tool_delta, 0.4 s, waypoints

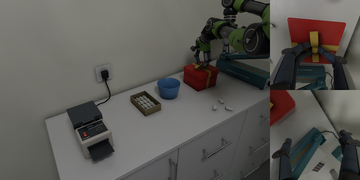R 482 400 1104, -2 94 33, 9 -33 94, 126, tips 0 -75 146, 12 74 147, -12 74 147. L 343 470 996, 3 100 1, -42 1 91, 13, tips 0 15 146, 12 -17 147, -12 -13 147. Camera 1444, -3 52 85, 100 7 0

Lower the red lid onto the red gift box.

R500500500500500500500 L500501506500500500487t500494498i500503499m500506497
